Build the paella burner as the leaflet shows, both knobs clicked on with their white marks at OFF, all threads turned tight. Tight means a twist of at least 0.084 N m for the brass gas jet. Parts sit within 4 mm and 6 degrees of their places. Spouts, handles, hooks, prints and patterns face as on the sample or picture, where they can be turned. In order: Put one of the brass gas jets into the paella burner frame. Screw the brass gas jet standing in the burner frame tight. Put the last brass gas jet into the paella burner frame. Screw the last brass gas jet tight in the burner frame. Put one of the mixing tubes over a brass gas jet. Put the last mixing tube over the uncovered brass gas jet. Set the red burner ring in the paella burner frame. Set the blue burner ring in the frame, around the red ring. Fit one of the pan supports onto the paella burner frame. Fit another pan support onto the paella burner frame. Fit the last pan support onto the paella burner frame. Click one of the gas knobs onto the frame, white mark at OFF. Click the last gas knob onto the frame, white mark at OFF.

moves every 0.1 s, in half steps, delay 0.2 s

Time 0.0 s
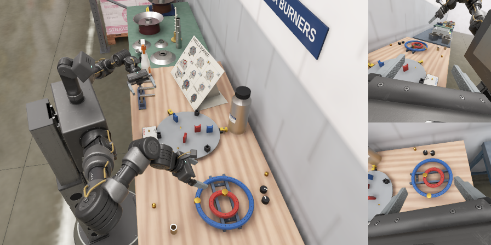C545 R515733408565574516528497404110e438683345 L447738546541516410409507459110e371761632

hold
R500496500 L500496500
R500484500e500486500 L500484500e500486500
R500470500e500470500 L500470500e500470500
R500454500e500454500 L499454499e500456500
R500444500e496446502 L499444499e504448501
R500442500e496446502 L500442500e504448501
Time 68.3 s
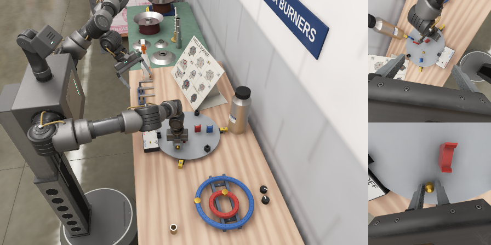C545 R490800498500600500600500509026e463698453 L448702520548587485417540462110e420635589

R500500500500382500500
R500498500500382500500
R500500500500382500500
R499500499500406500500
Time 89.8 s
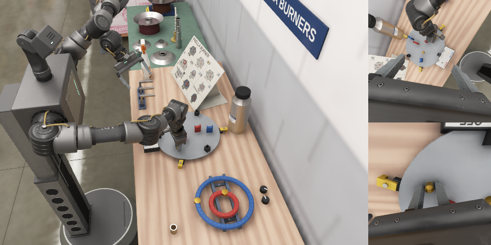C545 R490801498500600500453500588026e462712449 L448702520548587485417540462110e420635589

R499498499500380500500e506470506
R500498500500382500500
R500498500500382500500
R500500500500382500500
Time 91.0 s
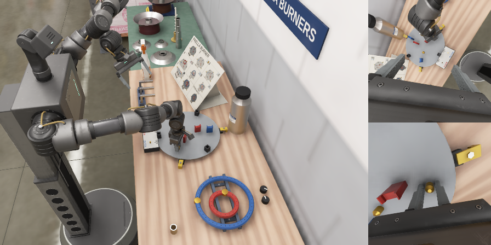C545 R490801498500600500475500403026e463699453 L448702520548587485417540462110e420635589

R500500500500382500500e500502500
R500500500500382500500e500502500
R500500500500382500500e500500500
R500498500500382500500e500496500
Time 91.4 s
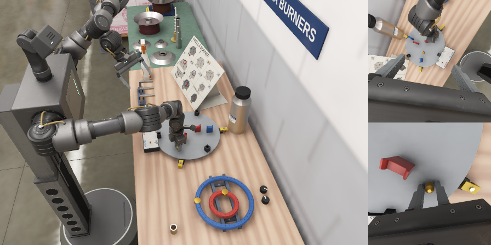C545 R490801498500600500552500415026e463699453 L448702520548587485417540462110e420635589

R500498500500380500500e500500497
R500498500500382500500e501500501
R500500500500382500500e500500500
R500500500500382500500e500498500
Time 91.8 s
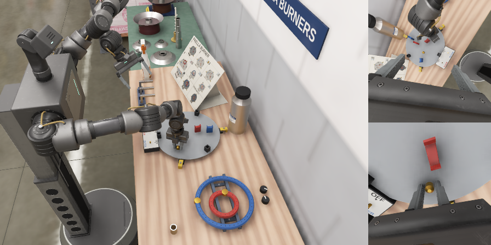C545 R490801498500600500598500478026e463699453 L448702520548587485417540462110e420635589

R500500500500382500500
R499500499500382500500
R500498500500380500500
R499500499499380501500e495478517
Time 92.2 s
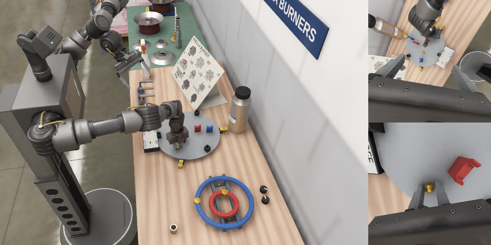C545 R490801498500600500584500554026e463698453 L448702520548587485417540462110e420635589

R500498500500388500500
R499500501500428500500
R500500500500468500500
hold
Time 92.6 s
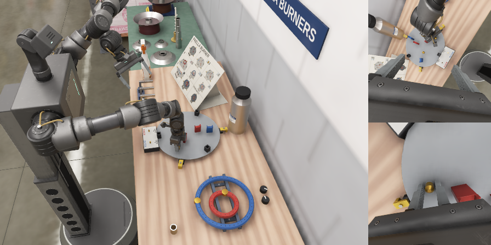C545 R490801498500600500522500597026e462693456 L448702520548587485417540462110e420635589

hold
hold
R500500500500502500474
hold
hold
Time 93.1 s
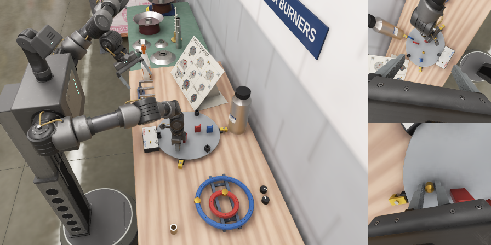C545 R490801498500600500516500599026e461692457 L448702520548587485417540462110e420635589

R500500500
R500500500500524500500
R500500500500568500500
R500500500500604500500
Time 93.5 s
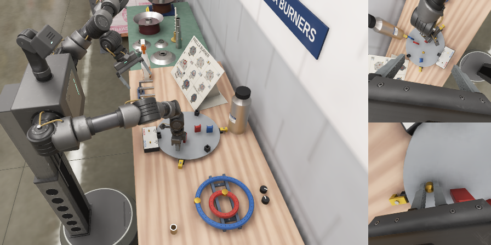C545 R490801498500600500516500599018e461692457 L448702519548587485417540462110e420635589

R500500500500622500500
R500500500501626499500
R500500500501624499500
R500500500500624500500
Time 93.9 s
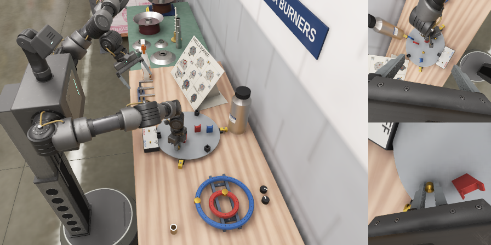C545 R490801498500600499565501576020e462696455 L448702520548587485417540462110e420635589

R500500500500624500500
R500500500500626500500
R500500500500624500500
R500500500500622500500
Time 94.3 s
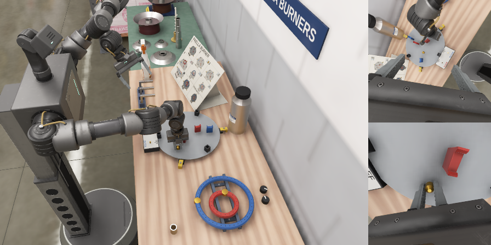C545 R490801498500600500600500507020e463702452 L448702520548587485417540462110e420635589

R500502500500624500500
R500502500500624500500e499520499
R500502500500624500500e499510499
R500502500500624500500e500504500
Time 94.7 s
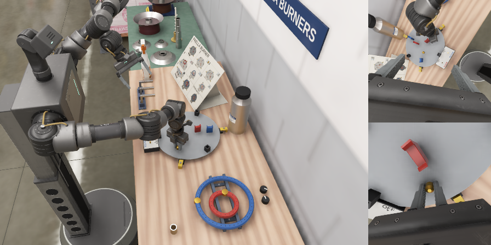C545 R490801498500600500574500433019e462707450 L448702520548587485417540462110e420635589

R500502500500624500500e500502500
R500502500500624500500
R500502500500624500500
R500502500500624500500
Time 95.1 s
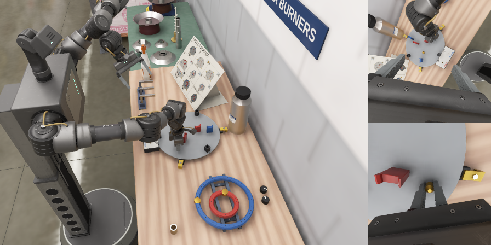C545 R490801498500600500503500400020e462708449 L448702520548587485417540462110e420635589

R500502500500626500500e497514500
R500502500500626500500e499506501
R500502500500624500500e499502499
R500502500500624500500e499502499
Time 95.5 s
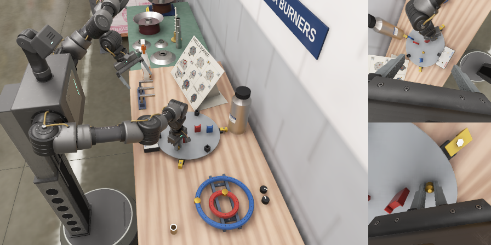C545 R490801498500600500431500428019e462712449 L448702519548587485417540462110e420635589

R500502500500626500500e499502501
R500502500500626500500e499502501
R500502500500626500500e499502501
R500502500500624500500
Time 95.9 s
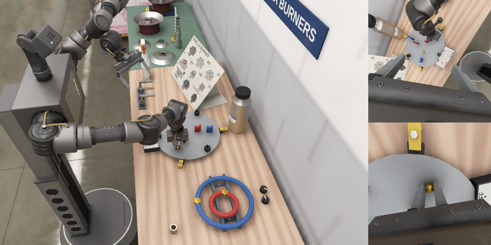C545 R490801498500600500400500499020e462712449 L448702520548586485417540462110e420635589

R500502500500624500500e499504499
R500502500500624500500e500498500
R500502500500624500500
R500502500500626500500
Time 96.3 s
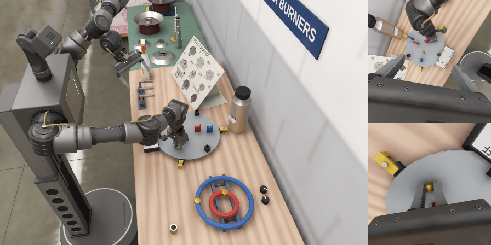C545 R490801498500600500430500572019e462712449 L448702520548587485417540462110e420635589

R500502500500626500500e496518499
R500502500501600499500
R500502500500558500500
R500502500500522500500
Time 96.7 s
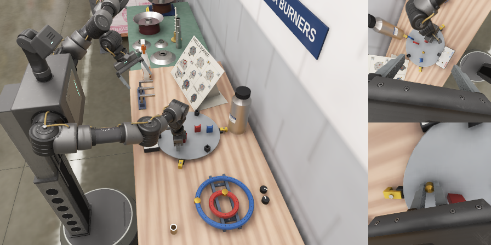C545 R490801498500600500503500600019e461714449 L448702520548587485417540462110e420635589

hold
hold
R500502500500504500529
hold
hold
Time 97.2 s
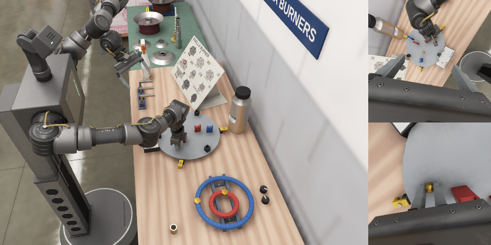C545 R490801498500600500525500597018e461715449 L448702520548586485417540462110e420635589

hold
hold
hold
R501500501500494500500
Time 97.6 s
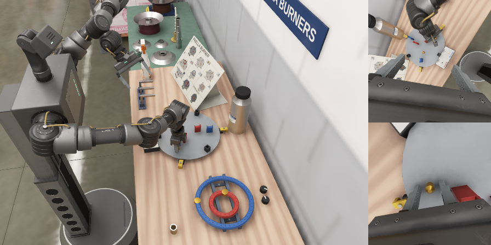C545 R490802498500600500527500596047e461715449 L448702519548587485417540462110e420635589

R500500500500454500500
R500500500500412500500
R500500500500384500500
R500500500500378500500
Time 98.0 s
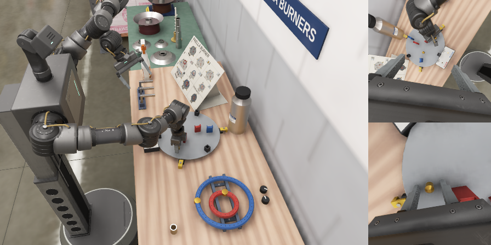C545 R490802498500600500518500598047e461715449 L448702520548587485417540462110e420635589

R499500501500376500500e503472503
R500500500500376500500
R500500500500378500500
R500498500500384500500
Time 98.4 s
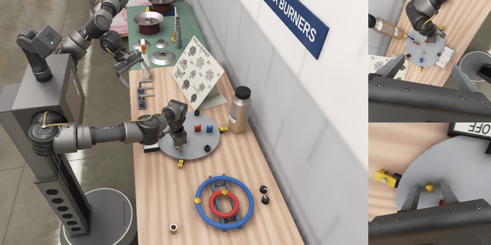C545 R490802498500600500441500581047e462711449 L448702520548586485417540462110e420635589

R500490500500422500500
R498480496500464500500
R498464484500488497500
R498452468498488496500e520458456
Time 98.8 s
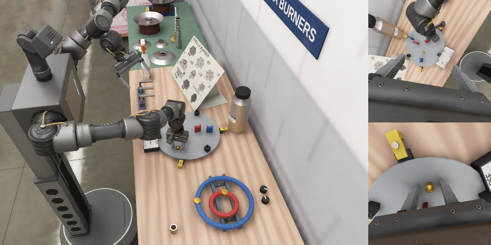C545 R490801498500600500402500521047e463706450 L448702520548587485417540462110e420635589

R494450442496478493500e522450433
R492456418496470490500e525452413
R489466401494464489500e520456400
R489474393491464489500
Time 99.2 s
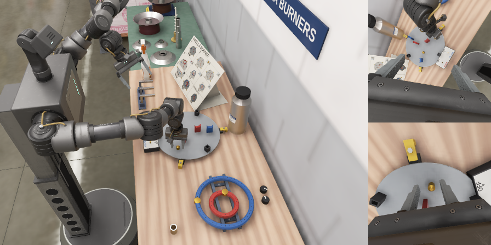C545 R489793492503600499401503510047e466699442 L448702520548587485417540462110e420635589

R489480387490462488500
R487486389490462488500
R489488390490462490500
R489492387487462490500e492474412
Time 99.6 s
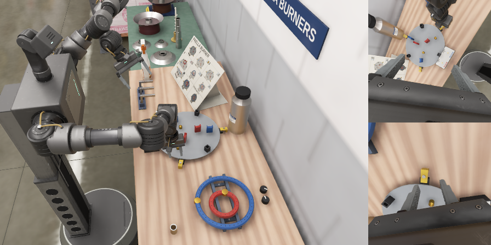C545 R487787472512599496402511485047e469691422 L448702519548587485417540462110e420635589

R490492388487462490500
R489494387486462489500
R489496387484462490500
R492498387484464490500
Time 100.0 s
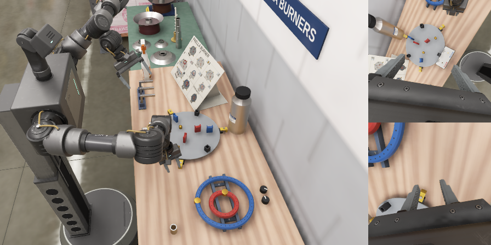C545 R485785450521597492410516459047e467686404 L448701520548586485417540462110e420634589

R492500387484464490500e467492407
R490502386483464492500e461492408
R492502387483464492500e454508401
R492504387480464492500e442526393
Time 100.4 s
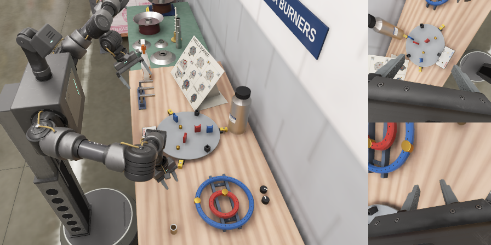C545 R483785428530595489425516436047e462684385 L448702520548587485417540462110e420634589

R493510388480464492500e429542386
R496516388480464492500e418542389
R500524395480466492500e417536404
R503528412480470492500
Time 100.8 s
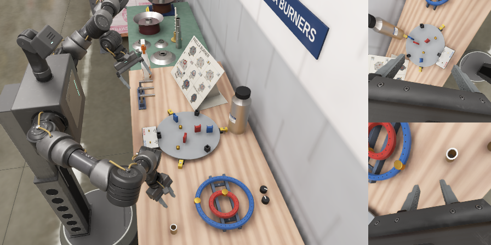C545 R482786406538591486444511418047e451688365 L448702520548586485417540462110e420635589

R505526436484478493500
R505522460490484496500
R504512482
hold
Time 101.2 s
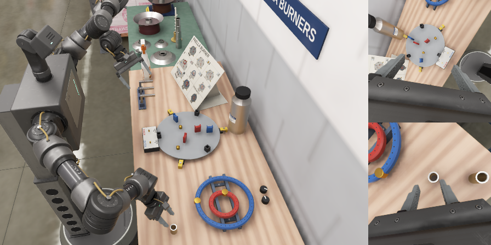C545 R482791388545587483462502408047e437694349 L448701519548587485417540462110e420635589

hold
hold
hold
hold
R500498503
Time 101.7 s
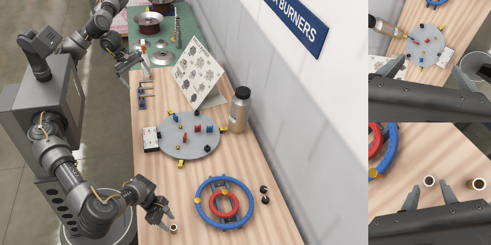C545 R482792385547587483465501406047e434695347 L448702519548587485417540462110e420635589

hold
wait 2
R503506500499500501507
R508516497
R513528495
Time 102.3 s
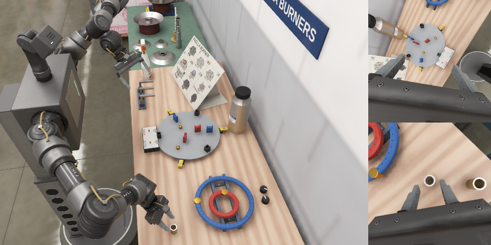C545 R482792386547587483465501406047e434695347 L448702520548587485417540462110e420635589

R517536494499500499500
R517540494
R514540494
R510530496
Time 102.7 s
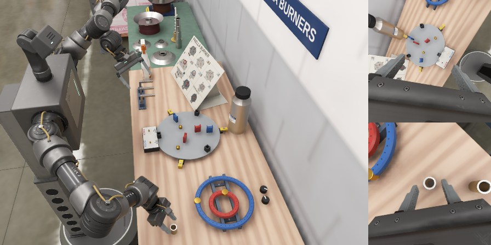C545 R485797385546587482465500406054e436698349 L448702520548587485417540462110e420635589

R507520498
hold
R500504500
R500500500
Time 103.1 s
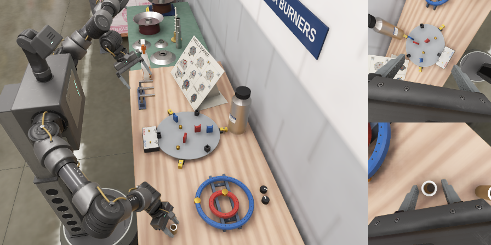C545 R487803384547587482465499406054e437701350 L448702519548587485417540462110e420635589

hold
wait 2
R500500500500498500460
R500500500500498500460
R499500499500500500460
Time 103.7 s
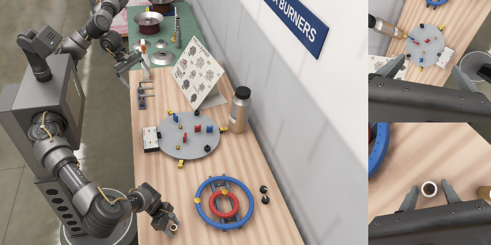C545 R487804384547586482465499406054e437702350 L448702519548587485417540462110e420635589

R500498500500500500460
R499498501500500500470
hold
R499498501
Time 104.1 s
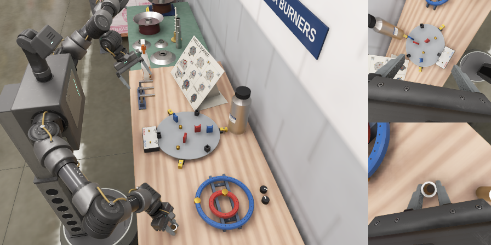C545 R487804384547587482466499406029e436702350 L448702519548587485417540462110e420635589

R500488506500498500500
R500472517500494500500
R503456547500486500500e516476512
R502448576500478500500e530472526
R505450605500472500500e548474543
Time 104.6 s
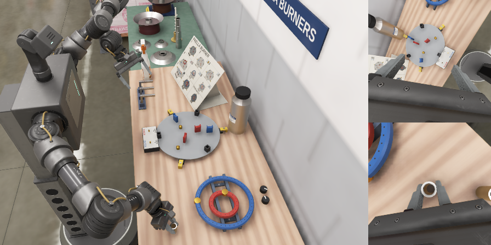C545 R487801385547586483467500406029e436700350 L448702519548587485417540462110e420635589

R506460619500470500500e557480559
R507468626500468500500
R505472629499468501500
R505476629500468500500
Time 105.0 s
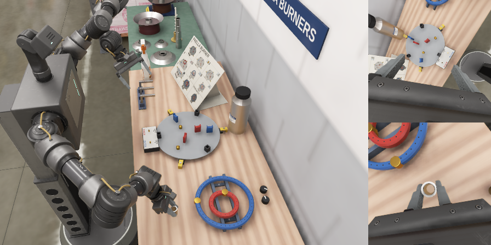C545 R488792403550586492484500401029e444696357 L448702519548587485417540462110e420635589

R503478627500468500500
R502482629500468500500e549494588
R503482630500468500500e546488594
R505486631500468500500e539492595
